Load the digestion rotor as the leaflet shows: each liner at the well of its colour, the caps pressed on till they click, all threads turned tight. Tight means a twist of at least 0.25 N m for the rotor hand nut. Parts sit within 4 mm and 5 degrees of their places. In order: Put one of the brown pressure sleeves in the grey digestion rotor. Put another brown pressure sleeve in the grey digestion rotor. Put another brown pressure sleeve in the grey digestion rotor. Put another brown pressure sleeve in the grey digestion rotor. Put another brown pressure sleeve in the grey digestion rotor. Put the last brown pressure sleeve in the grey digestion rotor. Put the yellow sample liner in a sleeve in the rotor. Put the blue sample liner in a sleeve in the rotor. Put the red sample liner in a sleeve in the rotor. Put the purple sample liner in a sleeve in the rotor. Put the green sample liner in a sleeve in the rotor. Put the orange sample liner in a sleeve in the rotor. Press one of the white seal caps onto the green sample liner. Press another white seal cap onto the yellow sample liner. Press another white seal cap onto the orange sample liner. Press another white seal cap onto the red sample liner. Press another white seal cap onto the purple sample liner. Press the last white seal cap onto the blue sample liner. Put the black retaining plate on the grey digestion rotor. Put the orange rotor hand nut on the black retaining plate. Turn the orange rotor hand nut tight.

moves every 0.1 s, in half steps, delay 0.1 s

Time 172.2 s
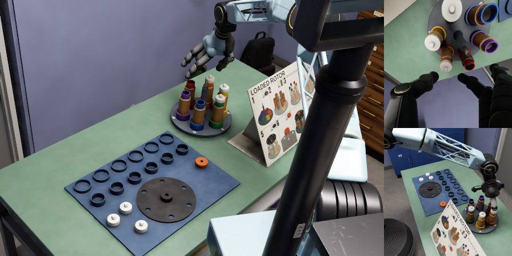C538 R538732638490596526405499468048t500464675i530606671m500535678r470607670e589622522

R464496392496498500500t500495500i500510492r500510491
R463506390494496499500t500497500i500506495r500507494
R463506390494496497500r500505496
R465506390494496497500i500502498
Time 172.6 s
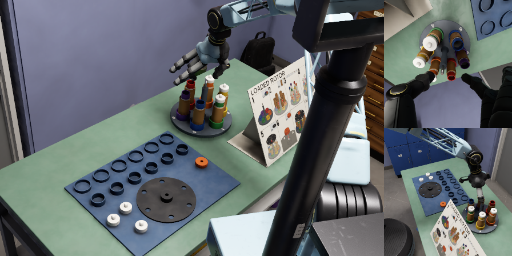C538 R531729616490596525406499467063t500456676i530623659m500543678r470622659e587604513

R464508392494496497500
R462508392494496499500
R462506392494496499500
R463506390494496497500
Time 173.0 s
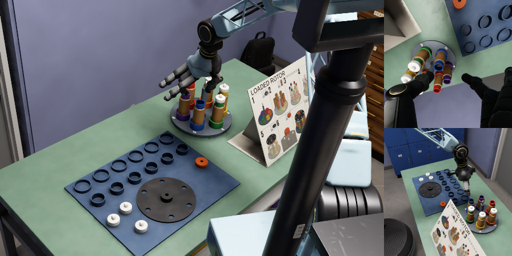C538 R523731593491597522407499464064t500455676i530624657m500543678r470625657e583593504

R465506390492496497500
R463508390492496497500
R464508392494496497500
R464508392494496497500
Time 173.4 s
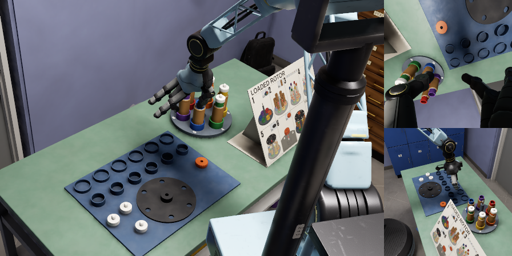C538 R516732570492598518408499462064t500455676i530624657m500543678r470625657e577585495

R463506390494496497500
R462506392494496497500
R464506392494496497500
R464506392494496497500
